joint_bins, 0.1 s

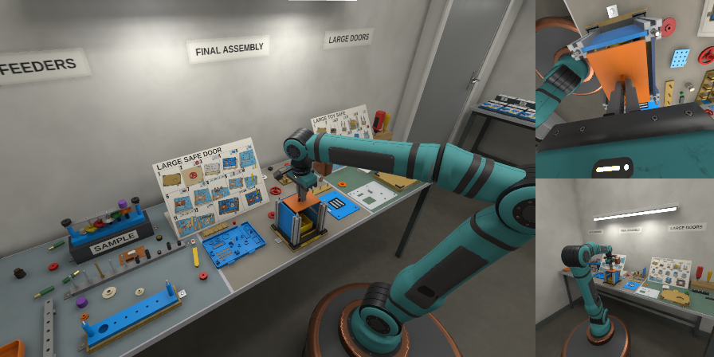R joints -8 -20 119 -8 84 112, 437 21 171, -3 -14 -99, 97 -24 0, 5. Base. Camera 13 672 771, 56 -61 -56, -73 -68 1

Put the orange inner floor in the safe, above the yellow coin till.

128 128 129 128 127 128 0 128 128 128
